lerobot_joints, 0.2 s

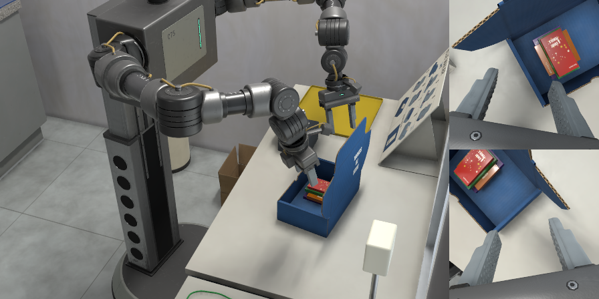R joints 99 29 -101 87 -65 11 -88, 611 -161 242, 12 31 -94, 86 -51 -6, 55. L joints 99 25 -104 98 -64 -5 -59, 595 129 214, 27 -18 -95, -66 -75 -4, 58. Torso joints 817. Base. Camera 1109 -1316 1252, -44 67 -59, 85 52 -4
{"right_j1.pos": 99.1, "right_j2.pos": 29.2, "right_j3.pos": -100.9, "right_j4.pos": 87.4, "right_j5.pos": -64.7, "right_j6.pos": 11.3, "right_j7.pos": -87.8, "right_grip.pos": 50, "left_j1.pos": 98.6, "left_j2.pos": 24.6, "left_j3.pos": -104.3, "left_j4.pos": 97.6, "left_j5.pos": -63.5, "left_j6.pos": -5.3, "left_j7.pos": -59.1, "left_grip.pos": 53, "t1.pos": 817.4, "forward.pos": 0.0, "left.pos": 0.0, "turn_left.pos": 0.0}

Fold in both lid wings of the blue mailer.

{"right_j1.pos": 102.0, "right_j2.pos": 20.9, "right_j3.pos": -107.3, "right_j4.pos": 72.2, "right_j5.pos": -65.9, "right_j6.pos": 21.6, "right_j7.pos": -112.2, "right_grip.pos": 50, "left_j1.pos": 102.3, "left_j2.pos": 26.6, "left_j3.pos": -105.6, "left_j4.pos": 90.4, "left_j5.pos": -63.1, "left_j6.pos": 7.4, "left_j7.pos": -84.2, "left_grip.pos": 53, "t1.pos": 817.2, "forward.pos": 0.0, "left.pos": 0.0, "turn_left.pos": 0.0}
